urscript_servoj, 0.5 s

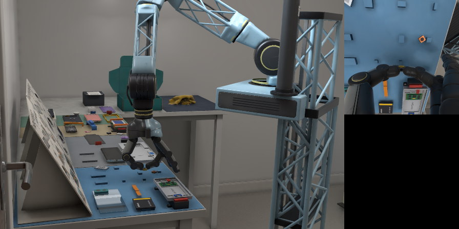R joints -23 55 47 121 -69 40 -109, 310 466 845, -3 -3 -100, -67 -74 4, 6, tips 0 -16 158, 30 102 173, 0 13 160, -30 101 174. Torso joints 571. Base. Camera -504 1652 1336, 50 -84 -21, -85 -52 3
servoj([-0.4041, 0.9652, 0.8164, 2.1173, -1.1978, 0.6925, -1.9010])
rq_move(246)
set_thumb([0.000, -0.016, 0.158])
set_index([0.030, 0.102, 0.173])
set_middle([0.000, 0.013, 0.160])
set_ring([-0.030, 0.101, 0.174])
set_torso([0.571])
set_base([0.000, 0.000, 0.0000])

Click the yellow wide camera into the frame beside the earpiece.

servoj([-0.4184, 0.9374, 0.8427, 2.1354, -1.1743, 0.7009, -1.8781])
rq_move(255)
set_thumb([0.000, -0.011, 0.156])
set_index([0.030, 0.097, 0.176])
set_middle([0.000, 0.006, 0.156])
set_ring([-0.030, 0.096, 0.176])
set_base([0.000, 0.000, 0.0001])
